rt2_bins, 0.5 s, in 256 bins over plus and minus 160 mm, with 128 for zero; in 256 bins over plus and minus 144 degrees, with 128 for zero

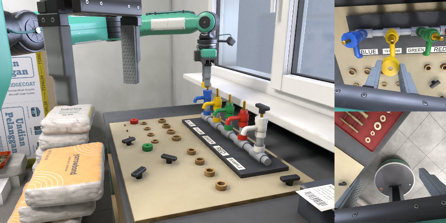R 557 -39 344, 0 0 -100, 0 -100 0, 110. L 460 691 210, 0 0 -100, 46 -89 -1, 32. Base. Camera 760 -305 403, -40 87 -28, 91 41 -2

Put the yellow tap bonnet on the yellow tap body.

0 128 128 128 128 128 128 0 156 144 130 128 128 139 255 128 128 128
